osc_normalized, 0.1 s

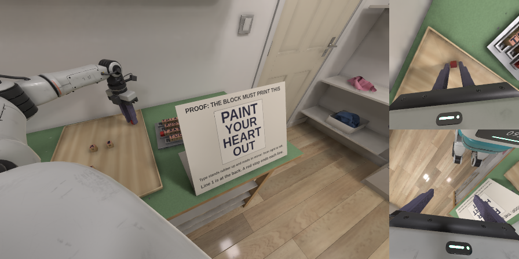R 343 -146 377, 0 0 -100, 0 100 0, 128. L 407 617 31, 1 0 -100, 19 -98 0, 29. Base. Head 34 43. Camera 139 46 464, 61 41 -68, 56 -83 0

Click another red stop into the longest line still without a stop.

[0.000, 0.000, 0.000, 0.000, 0.000, 0.000, -1.00, 0.000, 0.000, 0.000, 0.000, 0.000, 0.000, 1.00, 0.000, 0.000, 0.000, 0.000, 0.000]
